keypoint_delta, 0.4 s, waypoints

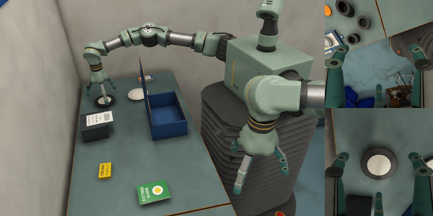R -360 742 1139, 0 100 0, 99 0 -12, 142, tips 0 -82 147, 71 41 147, -71 41 147. L 199 560 462, 0 100 0, -35 0 94, 142, tips 0 82 147, 71 -41 147, -71 -41 147. Base. Camera 796, -4 60 80, 100 7 0

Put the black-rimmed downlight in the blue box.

R500536502521500498478501502t500515500i487493500m513493500 L500500500 B500500500
